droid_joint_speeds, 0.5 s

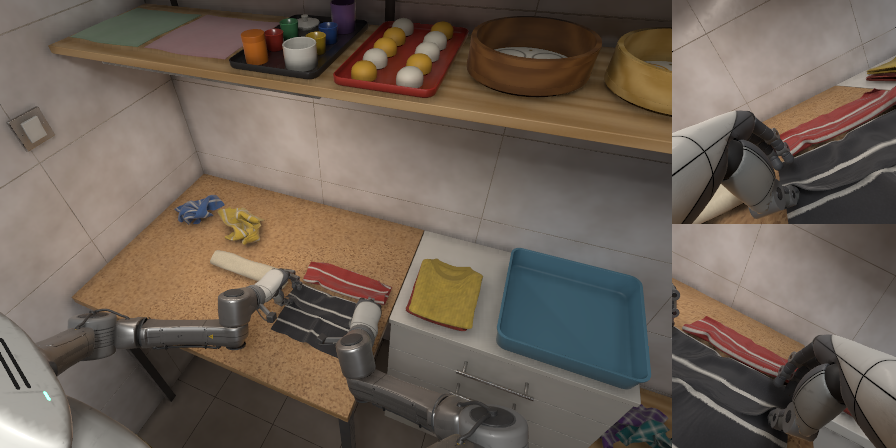R joints 54 49 -94 103 -14 -55 120, 663 -120 832, 36 20 -91, 93 1 37, 28, tips 15 29 134, 27 74 136, 7 72 135, -11 43 70. L joints 32 35 -61 101 -13 -59 89, 669 96 831, 37 -18 -91, -93 -5 -37, 29, tips 15 -28 134, 26 -73 136, 7 -74 135, -11 -43 70. Torso joints 748. Base. Camera 83 -368 1806, 64 33 -69, 41 -91 -5

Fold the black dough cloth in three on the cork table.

[0.00, 0.01, 0.00, 0.02, 0.00, -0.02, -0.01, 0.69, 0.000, 0.000, 0.000, 0.000, -0.003, -0.003, 0.000, -0.002, -0.001, 0.000, 0.000, 0.000, 0.00, 0.00, 0.00, 0.02, 0.00, -0.01, 0.00, 0.69, -0.001, -0.002, 0.000, 0.000, 0.002, -0.002, 0.000, 0.000, 0.000, 0.000, 0.000, 0.000, 0.000, 0.000, 0.000, 0.000]
